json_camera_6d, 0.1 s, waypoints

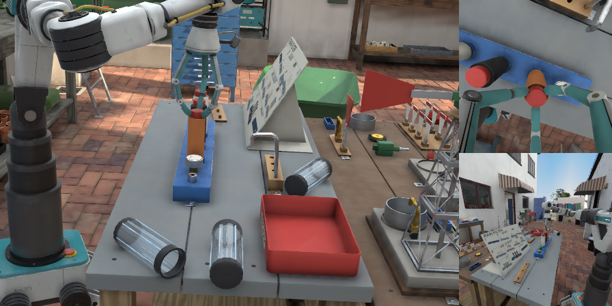R -78 -103 1382, -10 93 34, -16 32 -93, 28, tips 0 -19 199, 18 11 199, -18 11 199. Base. Camera 574, 6 -93 -36
{"arm": {"position": [-0.078, -0.103, 1.382], "rotation": [0.982, 0.148, -0.119, -0.162, 0.323, -0.933], "gripper": 0.028, "thumb": [0.000, -0.019, 0.199], "index": [0.018, 0.011, 0.199], "middle": [-0.018, 0.011, 0.199]}, "base": [0.000, 0.000, 0.000]}

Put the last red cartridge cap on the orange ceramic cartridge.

{"arm": {"position": [-0.078, -0.103, 1.382], "rotation": [0.982, 0.148, -0.119, -0.162, 0.322, -0.933], "gripper": 0.034, "thumb": [0.000, -0.024, 0.199], "index": [0.022, 0.014, 0.199], "middle": [-0.022, 0.013, 0.199]}, "base": [0.000, 0.000, 0.000]}
